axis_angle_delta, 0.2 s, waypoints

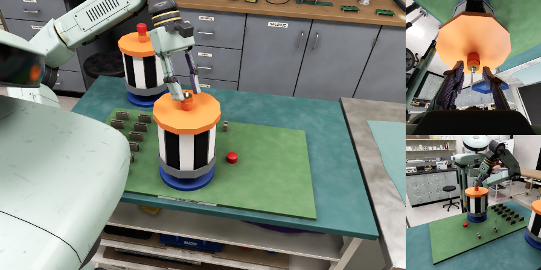R 554 -138 287, -31 -38 -87, 78 -63 0, 40. Base. Camera -50 -342 693, 73 19 -65, 28 -96 3

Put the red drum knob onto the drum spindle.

position: 1.1 1.0 0.9; rotation: 0.24 -0.34 0.91 0.8
